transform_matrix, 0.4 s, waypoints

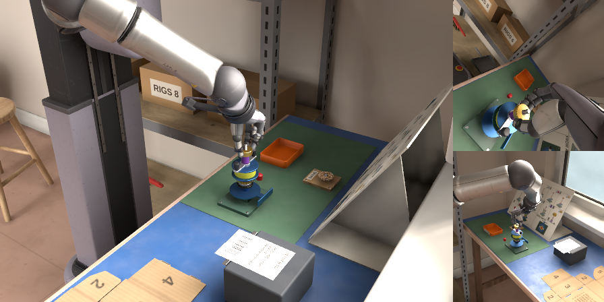R 447 -80 130, 0 -1 -100, -6 100 -2, 23, tips 13 19 104, 20 55 105, 5 55 105, -8 36 47. Base. Camera 931 -832 652, -50 70 -51, 82 57 -1
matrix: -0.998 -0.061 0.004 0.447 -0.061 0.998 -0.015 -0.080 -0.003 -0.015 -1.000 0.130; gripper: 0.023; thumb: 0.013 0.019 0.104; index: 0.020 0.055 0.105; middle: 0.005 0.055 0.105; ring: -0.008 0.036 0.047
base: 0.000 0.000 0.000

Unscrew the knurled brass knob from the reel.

matrix: -0.424 -0.905 0.006 0.448 -0.906 0.424 -0.005 -0.082 0.002 -0.008 -1.000 0.130; gripper: 0.008; thumb: 0.013 0.032 0.101; index: 0.019 0.047 0.103; middle: 0.005 0.046 0.102
base: 0.000 0.000 -0.001
